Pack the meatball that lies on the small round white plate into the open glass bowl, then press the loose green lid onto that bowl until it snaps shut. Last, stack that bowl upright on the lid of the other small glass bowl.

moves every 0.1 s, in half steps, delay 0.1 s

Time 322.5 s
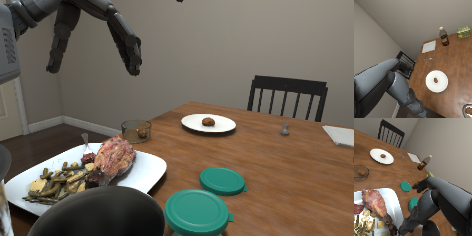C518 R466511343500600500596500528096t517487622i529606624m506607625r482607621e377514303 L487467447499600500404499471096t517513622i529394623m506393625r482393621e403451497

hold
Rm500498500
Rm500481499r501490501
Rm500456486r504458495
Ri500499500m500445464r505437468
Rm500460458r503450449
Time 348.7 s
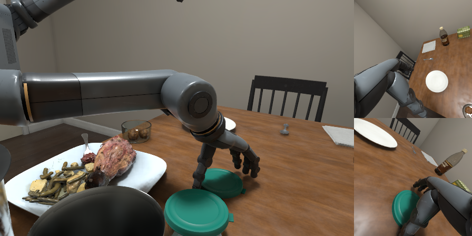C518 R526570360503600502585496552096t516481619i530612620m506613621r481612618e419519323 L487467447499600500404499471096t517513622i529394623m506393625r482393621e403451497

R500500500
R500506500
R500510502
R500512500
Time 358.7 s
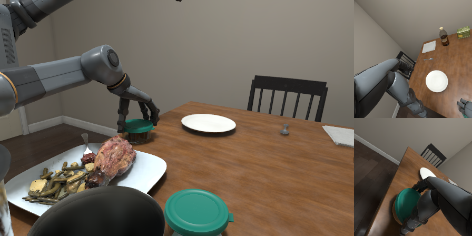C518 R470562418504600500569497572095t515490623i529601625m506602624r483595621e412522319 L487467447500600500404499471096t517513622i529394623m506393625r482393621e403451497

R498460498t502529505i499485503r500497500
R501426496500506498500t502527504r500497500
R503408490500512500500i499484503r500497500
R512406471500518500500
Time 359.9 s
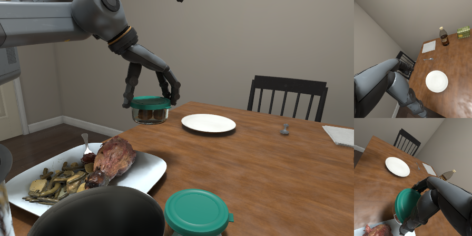C518 R485535383503600500590497544095t515490623i529601625m506602624r483594621e401503307 L488467447499600500404499471096t517513622i529394623m506393625r482393621e403451497

R542500403498522500500
R542500403498522500500
R540500403498522500500
R540500403500522500500
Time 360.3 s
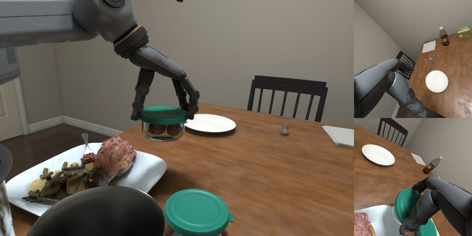C518 R494535361503600499596498529095t515490623i529601625m506602624r483594621e395504305 L488467447499600500404499471096t517513622i529394623m506393625r482393621e403451497

R542500403500520498500
R542500403498520498500
R540502403498522500500
R537502410498520500500
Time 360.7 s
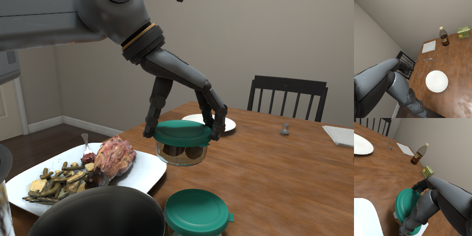C518 R503536339503600499599497513095t515490623i529601625m506602624r483594621e394505305 L488467447499600500404499471096t517513622i529394623m506393625r482393621e403451497

R534504420498518500500t500526504m500490500
R524508443e512496504
R515512466498504498500e502494500
R506506485e500500500
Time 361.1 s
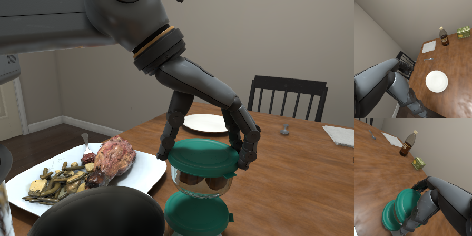C518 R510538323503600498600498503095t515490623i529601625m506602624r483595621e397505306 L488467447499600500404499471096t517513622i529394623m506393625r482393621e403451497

Re500502500
hold
hold
hold
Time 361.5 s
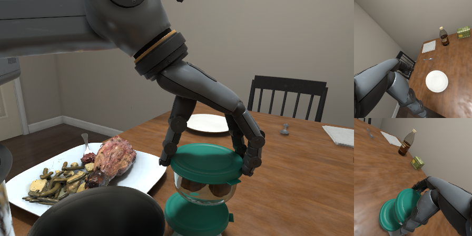C518 R510538322503600498600497503095t514490623i529601625m506602624r483595621e397505306 L488467447499600500404499471096t517513622i529394623m506393625r482393621e403451497

hold
hold
hold
R498496502
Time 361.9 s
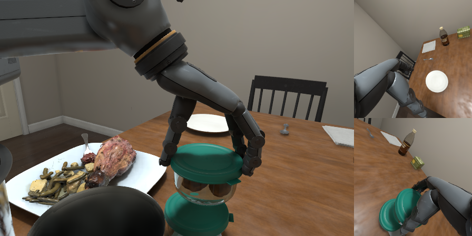C518 R510538322503600498600497503095t514490623i529601625m506602624r483595621e397505306 L488467447499600500404499471096t517513622i529394623m506393625r482393621e403451497

hold
hold
hold
hold
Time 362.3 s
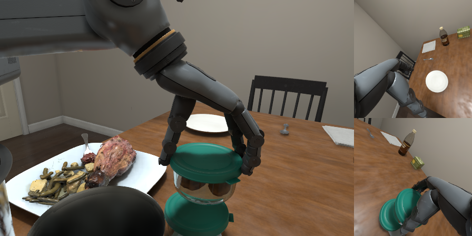C518 R510538322503600498600497503095t514490623i529601625m506602624r483595621e397505306 L488467447499600500404499471096t517513622i529394623m506393625r482393621e403451497

hold
hold
Rt502525504
hold
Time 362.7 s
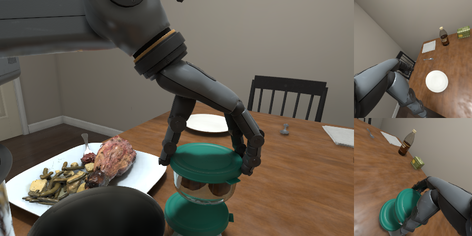C518 R510538322503600498600497503095t514490623i529601625m506602624r483595621e397505306 L488467447499600500404499471096t517513622i529394623m506393625r482393621e403451497

hold
hold
hold
hold
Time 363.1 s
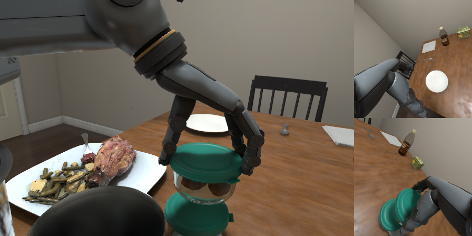C518 R510538322503600498600497503095t515490623i529601625m506602624r483595621e397505306 L488467447499600500404499471096t517513622i529394623m506393625r482393621e403451497

hold
hold
hold
hold
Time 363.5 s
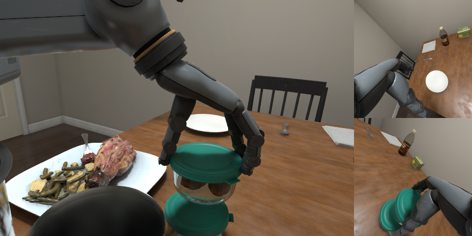C518 R510538322503600498600497503095t515490623i529601625m506602624r483595621e397505306 L488467447499600500404499471096t517513622i529394623m506393625r482393621e403451497

hold
hold
hold
hold
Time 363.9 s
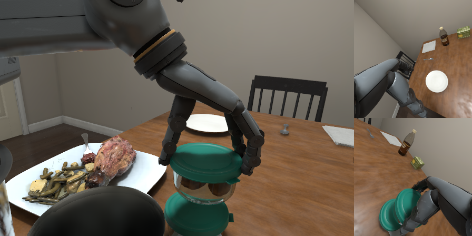C518 R510538322503600498600497503095t515490623i529601625m506602624r483595621e397505306 L488467447499600500404499471096t517513622i529394623m506393625r482393621e403451497

hold
hold
hold
hold
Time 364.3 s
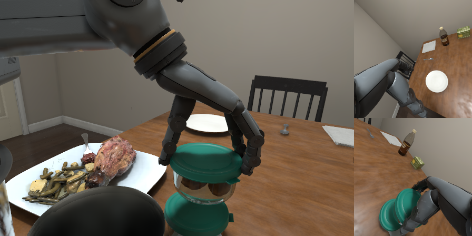C518 R510538322503600498600497503095t515490623i529601625m506602624r483595621e397505306 L488467447499600500404499471096t517513622i529394623m506393625r482393621e403451497

hold
hold
hold
hold
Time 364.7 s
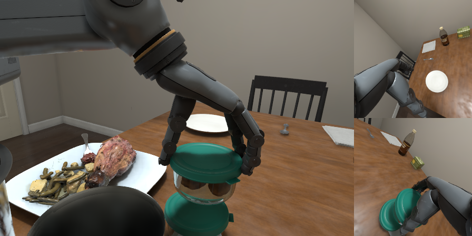C518 R510538322503600498600497503095t515490623i529601625m506602624r483595621e397505306 L488467447499600500404499471096t517513622i529394623m506393625r482393621e403451497

hold
hold
hold
hold
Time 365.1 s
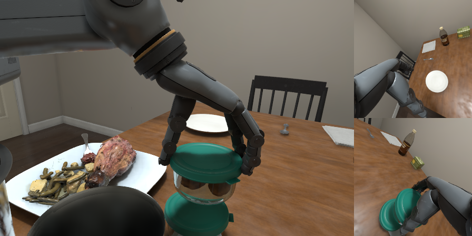C518 R510538322503600498600497503095t515490623i529601625m506602624r483595621e397505306 L488467447499600500404499471096t517513622i529394623m506393625r482393621e403451497

hold
hold
hold
R495520509502500500500
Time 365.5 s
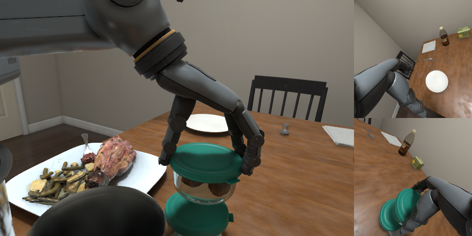C518 R510538322503600498600497503095t515490623i529601625m506602624r483595621e397505306 L488467447499600500404499471096t517513622i529394623m506393625r482393621e403451497

R489542517504500501500
R490546513504500501500
R495536505
R497520504
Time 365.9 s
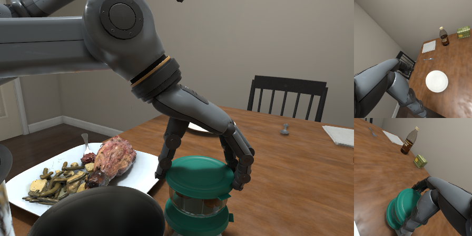C518 R509547325503600500600497503095t515490623i529601625m506602624r483595621e395508306 L488467447499600500404499471096t517513622i529394623m506393625r482393621e403451497

hold
hold
hold
hold
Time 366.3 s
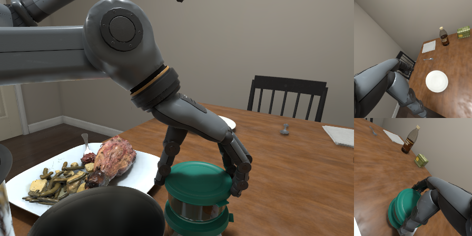C518 R509548325503600500600497503095t515490623i529601625m506602624r483595621e395509306 L488467447499600500404499471096t517513622i529394623m506393625r482393621e403451497

hold
hold
hold
hold
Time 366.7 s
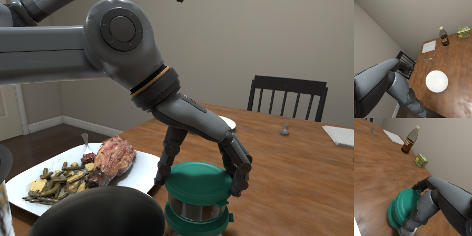C518 R509548325503600500600497503095t515490623i529601625m506602624r483595621e395509306 L488467447499600500404499471096t517513622i529394623m506393625r482393621e403451497

hold
R498502500
R498506500
R500508500
